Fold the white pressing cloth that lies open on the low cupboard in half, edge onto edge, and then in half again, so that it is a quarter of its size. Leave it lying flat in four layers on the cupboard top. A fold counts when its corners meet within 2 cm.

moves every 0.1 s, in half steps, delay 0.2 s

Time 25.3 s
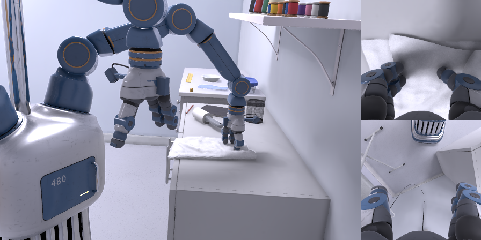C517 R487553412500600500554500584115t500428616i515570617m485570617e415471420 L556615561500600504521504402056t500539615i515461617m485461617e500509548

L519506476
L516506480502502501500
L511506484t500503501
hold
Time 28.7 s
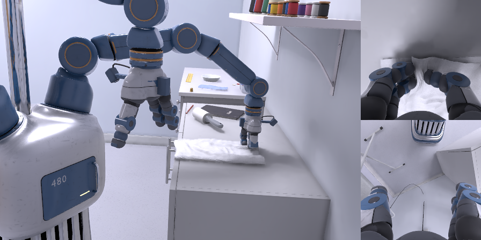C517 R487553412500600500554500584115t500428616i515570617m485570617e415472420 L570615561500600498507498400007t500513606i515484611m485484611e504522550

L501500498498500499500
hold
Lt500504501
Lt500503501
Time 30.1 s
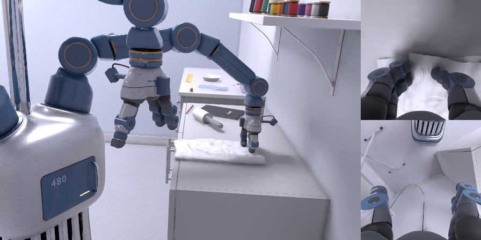C517 R487553412500600500554500584115t500428616i515570617m485570617e415472420 L570615560500600497507497400031t500528616i515474617m485474617e504522550

L501500496498500499500t500481489i500517492m500517492
L502498494t500486492
L500498494498500499500t500509507i500493505m500494505
Lt500510510i500493507m500494507
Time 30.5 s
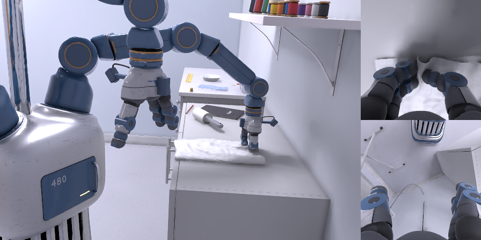C517 R487553412500600500554500584115t500428616i515570617m485570617e415472420 L570615559500600496507496400000t500509606i515490610m485489610e504522550

L501500496t500507506i500495504m500495504
Lt500492495i500508496m500508496
L499498498t500503502i500498501m500498501
L498498499498500499500t500503502i500498501m500498501
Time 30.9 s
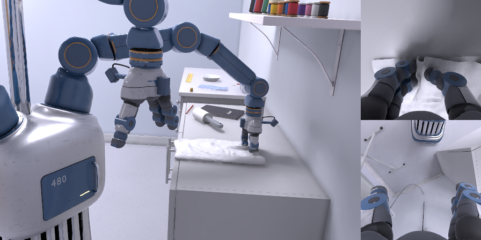C517 R487553412500600500554500584115t500428616i515570617m485570617e415472420 L570615558501600496507496400008t500516613i515485615m485485615e504522549

Lt500498500i500502500m500502500
Lt500489493i500509495m500509495
Lt500504502i500497502m500497502
Lt500504503i500497502m500497502
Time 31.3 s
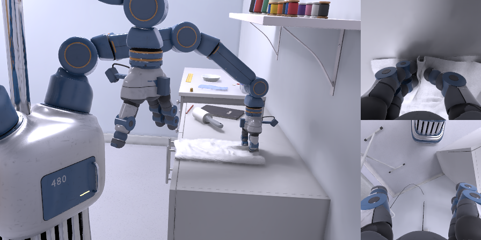C517 R487553412500600500554500584115t500428616i515570617m485570617e415472420 L570615558501600495507495400003t500513612i515488614m485487614e504521550

Lt500501502i500499501m500499501
Lt500493496i500505497m500505497
Lt500493496i500505497m500506497
Lt500505503i500496503m500496503
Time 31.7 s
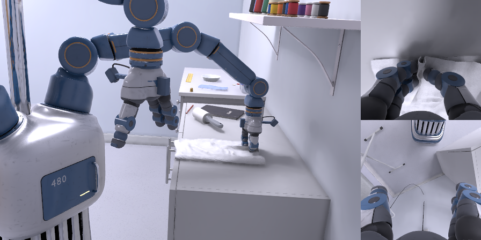C517 R487553412500600500554500584115t500428616i515570617m485570617e415472420 L570615558501600495507495400003t500513613i515487615m485487615e504521550

Li500494504m500494504
hold
Lt500503502i500498501m500499501
L500500500502500501500t500497501i500504503m500505503
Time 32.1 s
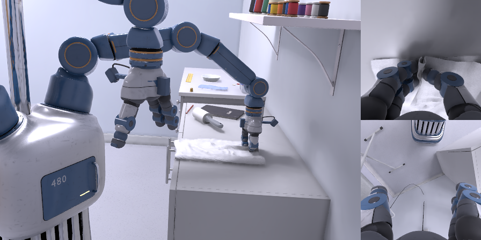C517 R487553412500600500554500584115t500428616i515570617m485570617e415472420 L570615558501600495507495400008t500516615i515485617m485485617e504521550

L501500498506500502500i500505503
L499500498508500502500t500495500i500506502m500507502
L499502498508500500500t500495500i500506500m500506500
L499502496506500500500t500494500i500505499m500505499
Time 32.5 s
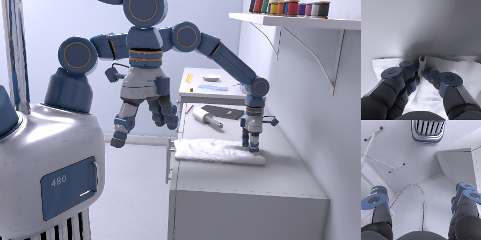C517 R487553412500600500554500584115t500428616i515570617m485570617e415471420 L570614558500600499507499400002t500514616i515489620m485489620e504521548

L499500498506500500500t500495500
L498496499506500502500t500494500m500503499
L499490502506500502500t500494499i500503499
L500484506
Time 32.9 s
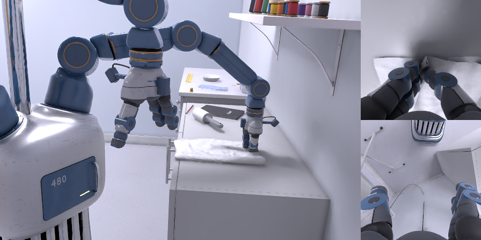C517 R487553412500600500554500584115t500428616i515570617m485570617e415472420 L570614557500600504507504400000t500509617i515492620m485492620e504520546

L497480512t500496498i499500500m501500500
L495482517t500494496i499503499m501503499
L495488524t500491495i499505498m501505498e491492518
L495492526t500491494i499506497m501506497
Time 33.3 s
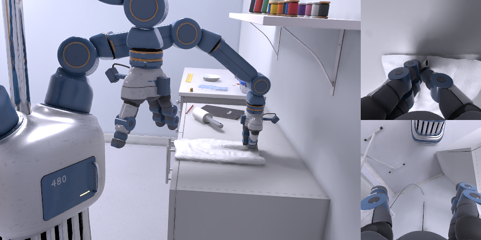C517 R487553412500600500554500584115t500428616i515570617m485570617e415472420 L569611560500600505507505400000t500508617i516491620m484491620e504517546

L494494528
L494494523
L495496517
L497498510
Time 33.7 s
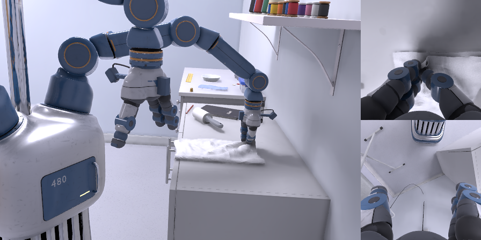C517 R487553412500600500554500584115t500428616i515570617m485570617e415472420 L568609565499600505507505400000t500507617i516491620m484492620e503516550

hold
hold
hold
L498498508
L498498514
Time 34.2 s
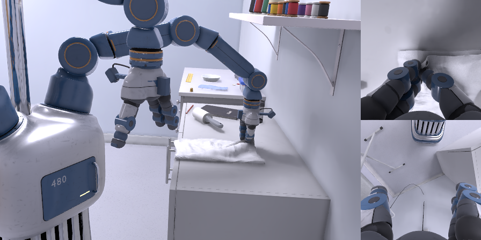C517 R487553412500600500554500584115t500428616i515570617m485570617e415472420 L568609566499600505507505400000t500507617i516491620m484492620e502516550

L498498516
L498498514
L499496512
L497498510
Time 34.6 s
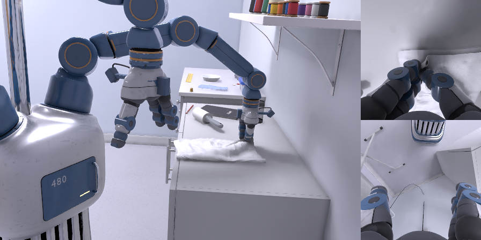C517 R487553412500600500554500584115t500428616i515570617m485570617e415472420 L568609569499600505507505400000t500507617i516491620m484492620e502517552

L498498506
hold
hold
hold
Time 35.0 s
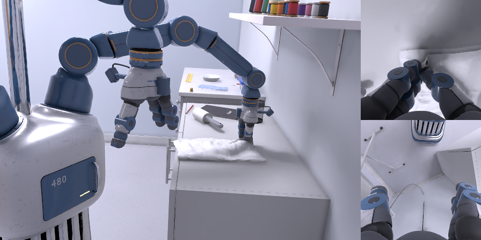C517 R487553412500600500554500584115t500428616i515570617m485570617e415472420 L567609571499600505507505400000t500507617i516491620m484492620e502517553

Lt500494496i499504498m501503498
Lt500504499i499496500m501495500
Lt500515500i499489498m501486499
Lt500519500i499487497m501483498
Lt500519500i500484498m500483498
Lt500510499m500489499
Li500492500
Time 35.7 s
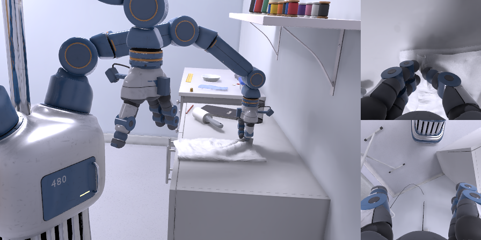C517 R487553412500600500554500584115t500428616i515570617m485570617e415472420 L567609571499600505507505400014t500520617i515484617m485483618e502517552

hold
hold
hold
hold
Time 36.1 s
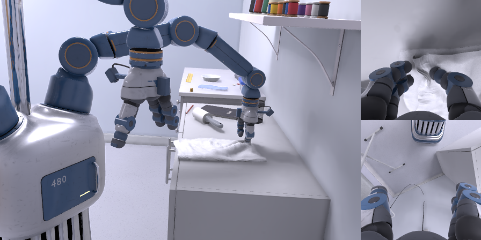C517 R487553412500600500554500584115t500428616i515570617m485570617e415472420 L567609571499600505507505400029t500527616i515475617m485475617e502517552

hold
L499500502
L499498504
L498496506
L500496508
L499494510
L498490508
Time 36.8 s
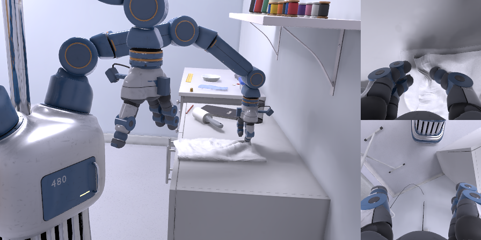C517 R487553412500600500554500584115t500428616i515570617m485570617e415472420 L567608572499600505507505400030t500527616i515474617m485475617e502517553

L498484508
L498476508
L500474506
L501476504
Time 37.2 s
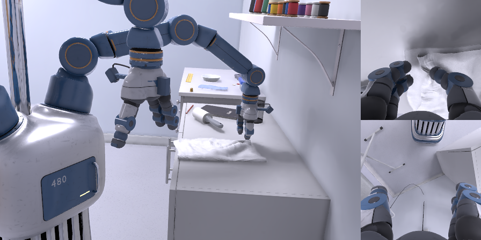C517 R487553412500600500554500584115t500428616i515570617m485570617e415472420 L567605573500600505507505400030t500527616i515474617m485475617e501515554

L499484504
L498492501
hold
hold
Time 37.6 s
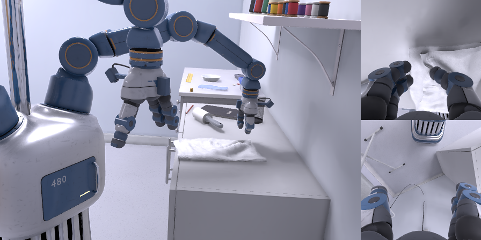C517 R487553412500600500554500584115t500428616i515570617m485570617e415472420 L567601574500600505507505400030t500527616i515474617m485475617e500513554

hold
L504512501498492499500t500499500m500501500
L508524502494484498500t500497499i500502499m500503499
L508532502492480498500t500499500i500501500m500501500
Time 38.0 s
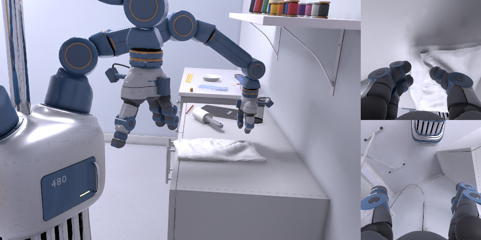C517 R487553412500600500554500584115t500428616i515570617m485570617e415472420 L567602574500600504509504401029t500527616i515474617m485475617e500514554

L506534502492482498500t500497499i500502499m500503499
L504532501496488499500t500501500i500499500m500499500
L502530501498494499500t500498500i500501500m500502500
L500526500498498499500t500496499i500502500m500503499
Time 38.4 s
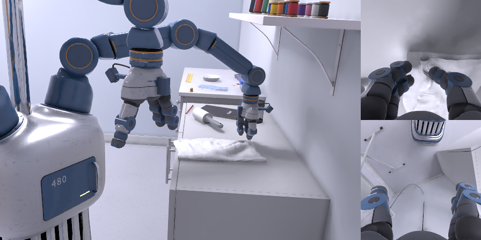C517 R487553412500600500554500584115t500428616i515570617m485570617e415472420 L569609575500600500522500402026t500525615i515476616m485477617e502521555

L500522500t500499501i500500501m500501501
L500514500t500497501i500503501m500504501
L501508498t500497501i500504501
Lt500495500i500505500m500505500
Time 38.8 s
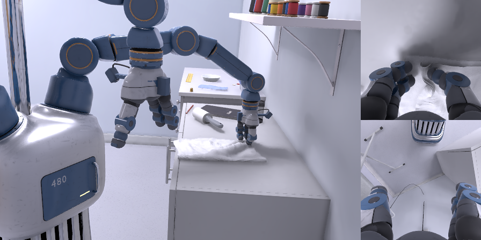C517 R487553412500600500554500584115t500428616i515570617m485570617e415472420 L569614575500600499523499403023t500523616i515476617m485478618e503525556

L500500500502500501500t500495500i500506500m500506500
Lt500495500i500506500m500506500
L498500499t500495500i500506500m500507502
Lt500495500i500507501m500508502
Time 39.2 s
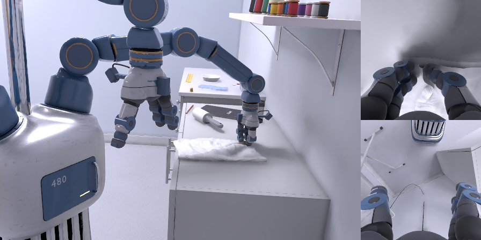C517 R487553412500600500554500584115t500428616i515570617m485570617e415472420 L569615574500600500523500403013t500518616i515482618m485483618e503525555

L500500500t500495500i500508502m500509500
Lt500494500i500508501
L501504498502500501500t500494500i500508499
Lt500494500m500504498
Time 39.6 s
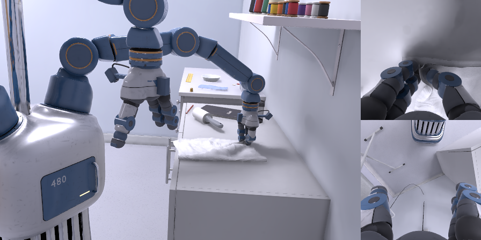C517 R487553412500600500554500584115t500428616i515570617m485570617e415472420 L569614574500600500523500403000t500513616i515488621m485491620e503525555

Lt500494500i500504498
Lt500494499
Lt500499499
hold
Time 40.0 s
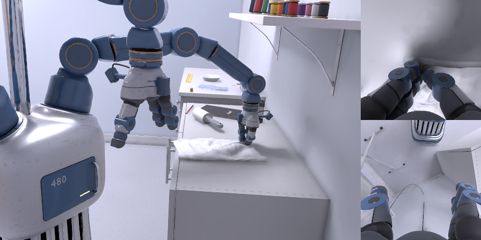C517 R487553412500600500554500584115t500428616i515570617m485570617e415472420 L569614574500600501523501403000t500507617i515491620m484492620e503525555

Lt500498498i499500500m501499500
L498502501t500493497i500502499m501501499
L498494499t500491495i500504498m501503498
L498484499t500490495i499505498m501505498
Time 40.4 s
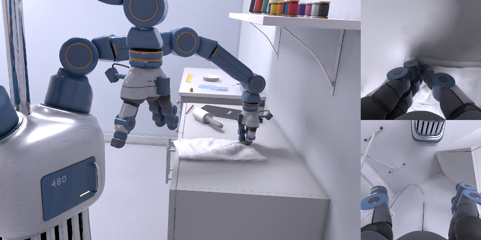C517 R487553412500600500554500584115t500428616i515570617m485570617e415472420 L569615574500600501523501403000t500508617i516491620m484492619e503525555

L501474498m501505498
L501470496
L499468496
L500466494
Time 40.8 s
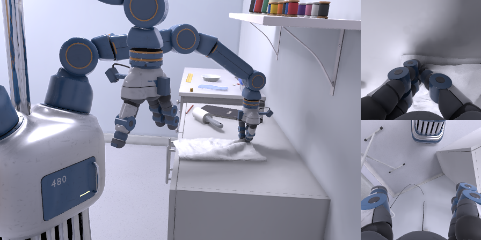C517 R487553412500600500554500584115t500428616i515570617m485570617e415472420 L569610573500600501523501403000t500505617i516491620m484491620e502521554

L499462489
L499460487
L497460487
L498462485
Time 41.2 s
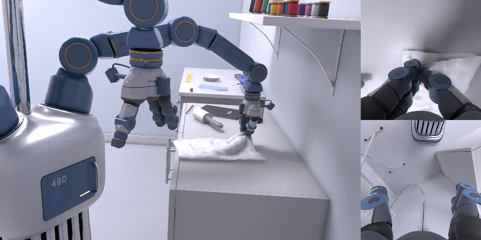C517 R487553412500600500554500584115t500428616i515570617m485570617e415472420 L569602571500600501523501403000t500505617i516491620m484491620e501515553

L497462482
L497466482
L498472485
L497480489
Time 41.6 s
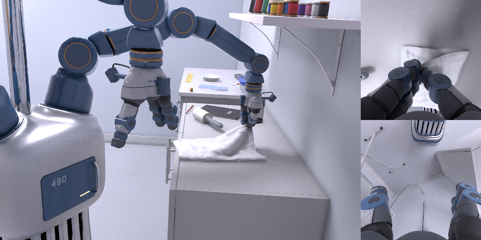C517 R487553412500600500554500584115t500428616i515570617m485570617e415472420 L569594568500600501523501403000t500505617i516491620m484491620e500509551

hold
hold
L500500500
hold
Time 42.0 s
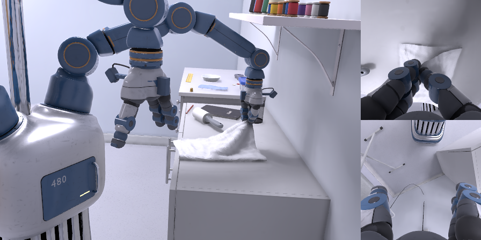C517 R487553412500600500554500584115t500428616i515570617m485570617e415472420 L569591566500600501523501403000t500505617i516491620m484491620e499507550

L500500500
L502510509
L504520516
L507528521
L506530522
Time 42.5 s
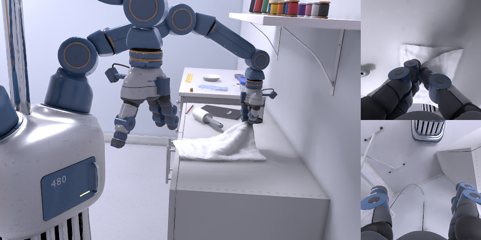C517 R487553412500600500554500584115t500428616i515570617m485570617e415472420 L569594568500600501523501403000t500505617i516491620m484491620e500509551

L505530520
L505528518
L506526514
L505524512501500498500
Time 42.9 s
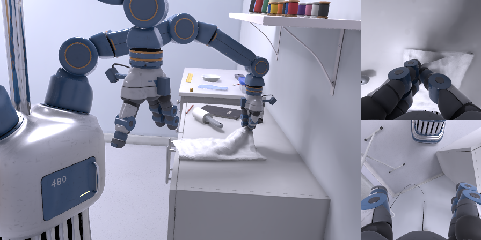C517 R487553412500600500554500584115t500428616i515570617m485570617e415472420 L570600572500600501523501403000t500505617i516491620m484491620e501516553

L504518509
L502512507
L503506505
hold
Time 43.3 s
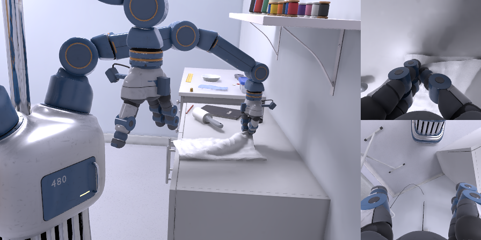C517 R487553412500600500554500584115t500428616i515570617m485570617e415472420 L572605574501600501523501403000t500505617i516491620m484491620e502521554

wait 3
Lt500496497i499503499m501503499
Lt500510501i499490501m501490501
Lt500525501i499477500m501477500
Lt500532500i498472498m501472498
